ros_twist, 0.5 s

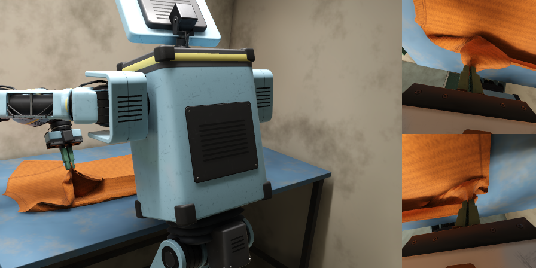R 308 -229 858, -51 1 -86, 0 -100 -1, 3. L 339 239 930, -53 1 -85, -1 -100 0, 4. Base. Camera -905 753 1437, 73 -63 -27, -64 -77 8

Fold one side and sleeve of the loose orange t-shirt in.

right_twist: {linear: {x: 0.044, y: 0.000, z: -0.027}, angular: {x: 0.00, y: 0.07, z: 0.00}}
right_gripper: {position: 0.001}
left_twist: {linear: {x: 0.100, y: -0.001, z: -0.085}, angular: {x: 0.00, y: 0.00, z: 0.00}}
left_gripper: {position: 0.001}
cmd_vel: {linear: {x: 0.000, y: 0.000}, angular: {z: 0.000}}
